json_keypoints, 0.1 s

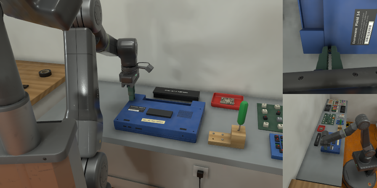R 534 -117 878, 0 0 -100, -97 25 0, 6. Base. Camera -486 -192 1438, 88 3 -47, 0 -100 -5
{"arm": {"points": [534.5, -117.7, 998.0, 547.1, -120.4, 878.0, 521.6, -113.9, 878.0]}, "base": [0.0, 0.0, 0.000]}

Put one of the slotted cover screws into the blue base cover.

{"arm": {"points": [534.3, -117.6, 997.3, 547.0, -120.8, 877.3, 521.5, -114.3, 877.3]}, "base": [0.0, -0.1, 0.000]}
